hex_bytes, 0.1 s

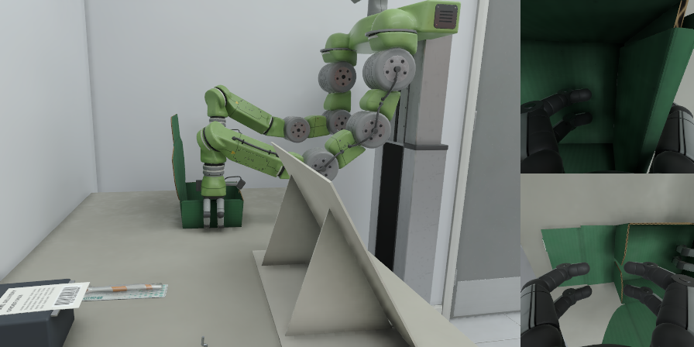R -152 253 1318, -2 98 -18, 16 -18 -97, 43, tips 18 -30 131, 18 29 131, -18 30 131, -18 -30 130. L -130 365 1045, -1 100 -3, 14 -3 -99, 41, tips 19 30 131, 18 -28 129, -18 -28 129, -18 30 131. Base. Camera 364, 0 20 98, 100 -1 0

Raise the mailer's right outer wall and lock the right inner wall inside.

7C873381D7C5820805A888008008008008008008008008008008008008008008008008008009AD8008008008007F080B800800800800800800800800800
